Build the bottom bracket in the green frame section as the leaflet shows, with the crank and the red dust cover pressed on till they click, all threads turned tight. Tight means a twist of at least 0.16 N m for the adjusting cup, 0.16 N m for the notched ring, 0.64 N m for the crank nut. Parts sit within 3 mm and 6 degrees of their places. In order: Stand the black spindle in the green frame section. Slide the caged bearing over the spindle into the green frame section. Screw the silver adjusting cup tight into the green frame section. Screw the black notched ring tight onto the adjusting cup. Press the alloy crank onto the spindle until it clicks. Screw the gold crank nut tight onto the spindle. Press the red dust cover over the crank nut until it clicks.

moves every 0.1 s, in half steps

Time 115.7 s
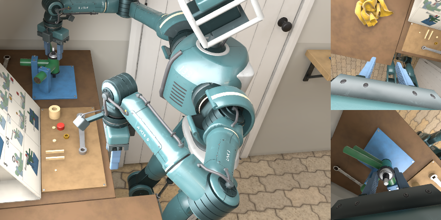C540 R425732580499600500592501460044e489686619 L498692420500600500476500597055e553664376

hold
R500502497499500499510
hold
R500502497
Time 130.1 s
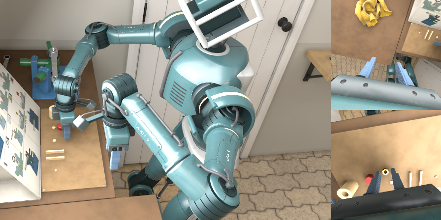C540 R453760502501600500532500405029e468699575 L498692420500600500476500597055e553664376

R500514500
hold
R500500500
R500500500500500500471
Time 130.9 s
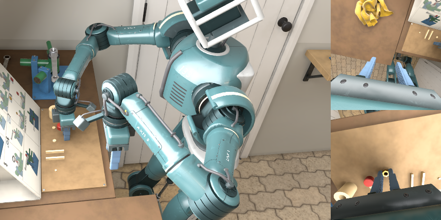C540 R453761502501600500532500405016e469700575 L498692420500600500476500597055e553664376

hold
R500476500 L489502520501490496500
R500448503 L477506542504480490500
R496418510 L461510571505470486500
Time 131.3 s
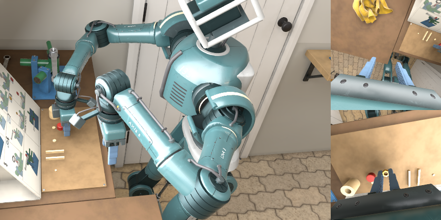C540 R453754502500600500532500405016e468698576 L495693426505600502466500594055e548663378

R492402520 L450512591508462483500
R484396540 L445514602509458481500
R476400560501500501500 L442518605512458481500e407488555
R471412577 L441518609514458483500e415492558
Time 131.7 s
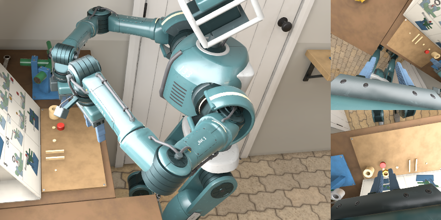C540 R449733512500600500532500405016e468687583 L483697448517598512440501580055e528660388

R469426589 L441518609514458485500e427494557
R465442599 L441518609515458487500
R462454604 L441520609518458487500
R461464609 L438522609519458488500
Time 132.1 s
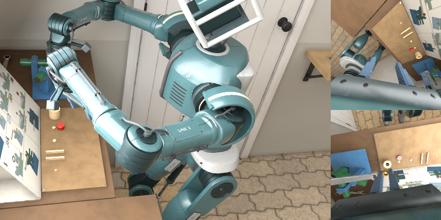C540 R442721533500600500532500405016e473681598 L471701471521594528418501558055e513660401

R461470612 L438522609520458491500
R460478613 L438522609520458494500
R458484614500502500500 L438524609520458494500e461520556
R458490612 L440526608521458495500e465520555
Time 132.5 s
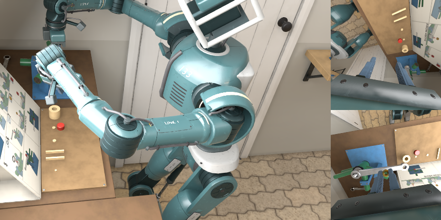C540 R433716557500600499532499405016e481679611 L458706494515588546405501530055e502665414

R460496610 L440528608523458496500e469524553
R462502602 L438532607523456496500e472532553
R467508587 L438536607523456499500e473530557
R479514557 L440540605523458502500
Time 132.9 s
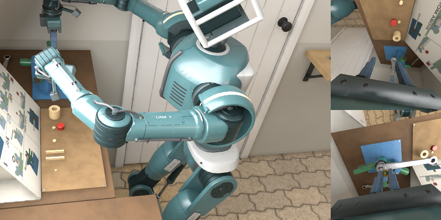C540 R426717578500600499531499405016e487678618 L445714517500579561400501500055e496670426

R491518530 L444544601521458504500
R496512510 L451550594519464504500
L460556583513474504500
L474550563507486504500
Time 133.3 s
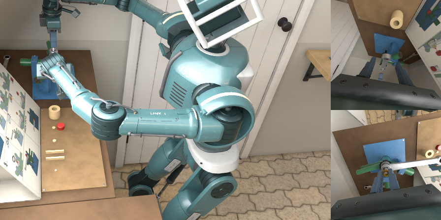C540 R425719580500600500532500405016e488679619 L436725537485572568403501477055e492678440

L484538540
L492520517
L496508504
hold
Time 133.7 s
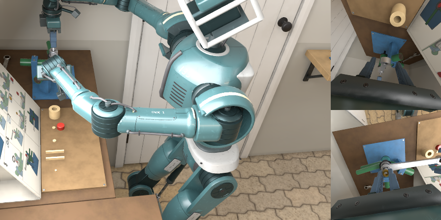C540 R425719580500600500532500405016e488679619 L435728541484571569403500477055e492682445

hold
hold
L500500497500498500500
R500502500 L500500494
R500506500
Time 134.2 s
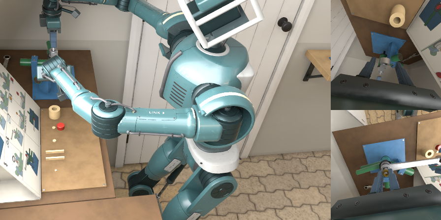C540 R425719580500600500532500405016e488679619 L435728540483571568403500476055e492682445

R500510500
R500512500
R500512500
R500510500
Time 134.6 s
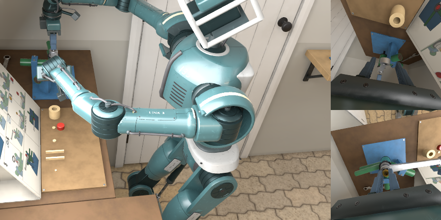C540 R425722580500600500531500405016e488680619 L435728540483571568403500476055e492682445

R500508500
R500506500
R500506500
R500500500
hold
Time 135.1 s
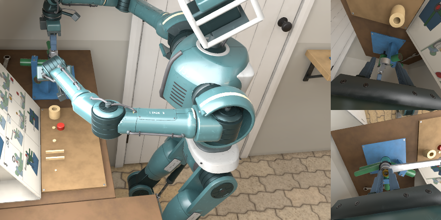C540 R425722580500600500531500405016e488680619 L435728540483571568403500476055e492682445

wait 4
L500500500500500500468
hold
R500500500500508500500 L501500499
R500502500500550500500
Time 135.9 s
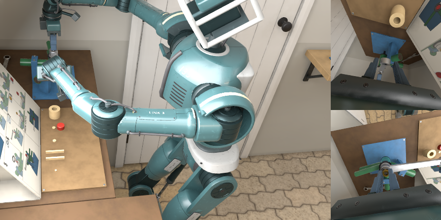C540 R425722580500600500530500404016e489680619 L435728540483571568403500476037e492682444

R500502500500594500500
R499502501500616500500 L501500501
R499502501500618500500
R501502501501620499500
